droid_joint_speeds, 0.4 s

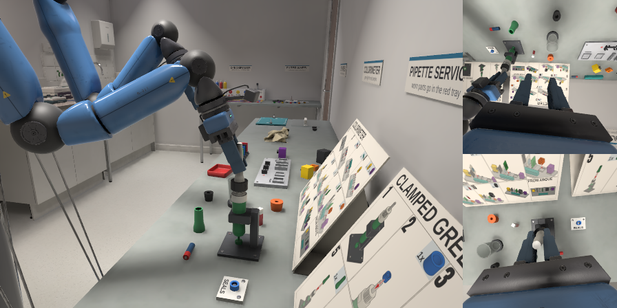R joints -12 16 100 -9 -95 -159, 594 -143 205, 39 -8 -92, -21 -98 0, 18. L joints -11 10 129 11 -108 -14, 511 89 315, 45 -27 -85, 52 86 0, 34. Torso joints 776. Base. Camera 532 -776 414, 7 96 -28, 100 -7 0

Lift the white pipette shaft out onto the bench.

[0.03, 0.00, 0.07, 0.06, -0.05, -0.17, 1.00, 0.00, 0.00, 0.00, 0.00, 0.00, 0.00, 0.64, 0.000, 0.000, 0.000, 0.000]
